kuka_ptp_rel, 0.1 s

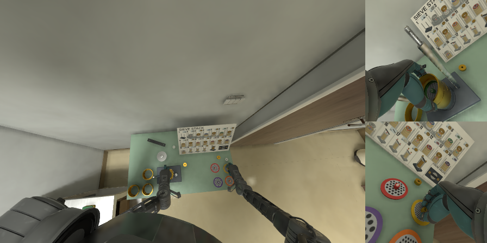R joints 11 41 -83 56 -89 -25 152, 301 -343 803, 10 -3 -99, 94 33 9, 16, tips 15 32 124, 24 63 125, 6 62 125, -10 40 66. L joints -36 14 -42 96 -60 -59 90, 148 108 921, -3 8 -100, -94 -33 1, 75, tips 16 -2 125, 24 -92 126, 6 -92 125, -10 -42 56. Torso joints 708. Base. Head 14 69. Camera 214 14 1847, 35 9 -93, 25 -97 0

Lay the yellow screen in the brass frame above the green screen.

R: PTP_REL {A1 0.07, A2 -0.10, A3 -0.06, A4 -0.19, A5 -0.16, A6 0.01, A7 0.23}
R: GRIP(8.3)
R: SET_thumb({thumb_x -0.1, thumb_y 1.2, thumb_z 0.0})
R: SET_index({index_x 0.0, index_y -1.0, index_z 0.0})
R: SET_middle({middle_x 0.0, middle_y -1.2, middle_z 0.0})
L: GRIP(60.3)
